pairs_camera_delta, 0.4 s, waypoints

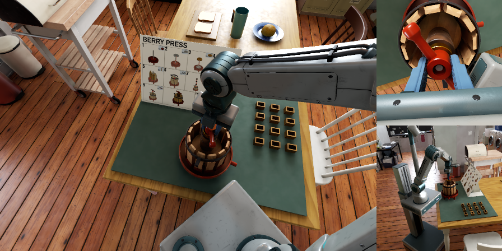R 69 7 558, 0 48 88, 88 41 -23, 32. Base. Head 52 61. Camera 763, 0 -49 -87

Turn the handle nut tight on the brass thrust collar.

position x=+1 y=+5 z=+8 rotation rx=+0.3 ry=+8.5 rz=+15.4 grip=-32 | base forward=+0 left=+0 turn_left=+0.0
